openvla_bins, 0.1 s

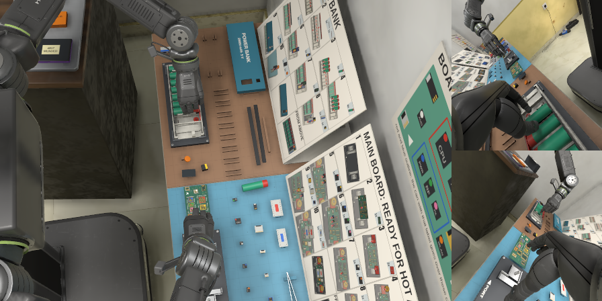R -73 197 1228, -1 40 92, -7 -91 40, 81, tips 13 -10 103, 18 89 104, 3 90 105, -11 90 102, -24 88 86. L -103 -114 1402, -1 40 92, -13 -91 39, 9, tips 13 -22 105, 13 -51 105, 6 -36 62, -8 -34 55, -18 -33 50. Base. Camera 2140, 1 -40 -92

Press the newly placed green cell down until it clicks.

128 128 128 128 128 128 255 128 128 128 128 128 128 128 128 128 128 128 128 128 128 128 128 128 128 128 128 128 0 128 128 128 129 130 128 128 128 128 128 128 128 128 128 128 128 128 128
